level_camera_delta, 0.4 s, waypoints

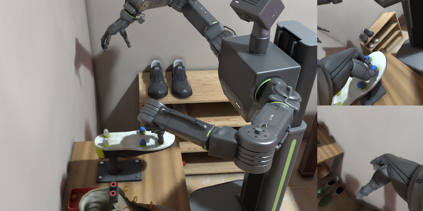R -165 655 1291, 0 100 0, -96 0 -28, 81, tips 13 -10 103, 18 89 104, 3 90 105, -11 90 102, -24 88 86. L 4 787 889, 0 100 0, -6 0 -100, 3, tips 21 -29 104, 13 -51 105, 6 -37 56, -8 -34 50, -18 -33 45. Base. Camera 963, 0 59 81, 100 0 0

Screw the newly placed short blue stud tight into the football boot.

R501499500500500500500 L503496500499502500497t500501500i500499500m500500500r500500500l500500500 B500500500
